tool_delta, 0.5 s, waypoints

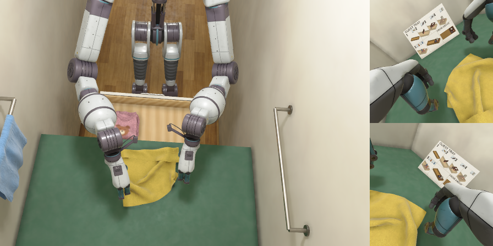R -103 1464 443, 0 100 -1, 24 -1 -97, 45, tips 21 25 153, 29 91 154, 6 91 154. L 152 1464 516, 0 100 -1, 2 1 100, 44, tips 22 -26 153, 30 -90 154, 6 -90 155. Base. Camera 2385, 10 88 46, 99 -11 0

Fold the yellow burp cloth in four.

R493307529500500529499t500499499i500500500m500501500 L514600530500500506499t500501500i500499500m500500500
